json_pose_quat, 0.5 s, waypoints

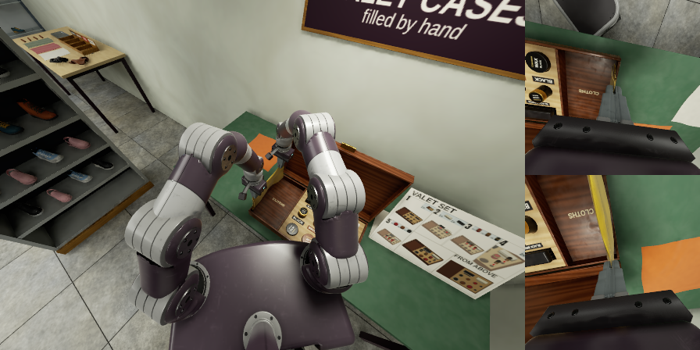R 541 -184 978, 1 0 -100, 71 70 1, 2. L 392 -36 977, 1 0 -100, 71 71 1, 2. Base. Head -8 55. Camera 9 -20 1672, 57 -8 -82, -14 -99 -1
{"right": {"position": [0.541, -0.184, 0.978], "rotation": [0.002, 0.384, 0.923, 0.003], "gripper": 0.002}, "left": {"position": [0.392, -0.036, 0.977], "rotation": [0.006, 0.383, 0.924, 0.002], "gripper": 0.002}, "base": [0.000, 0.000, 0.000], "head": [-0.141, 0.960]}

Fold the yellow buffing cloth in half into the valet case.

{"right": {"position": [0.543, -0.181, 0.978], "rotation": [0.002, 0.384, 0.923, 0.001], "gripper": 0.000}, "left": {"position": [0.394, -0.033, 0.976], "rotation": [0.006, 0.383, 0.924, -0.001], "gripper": 0.000}, "base": [0.001, 0.002, 0.000]}
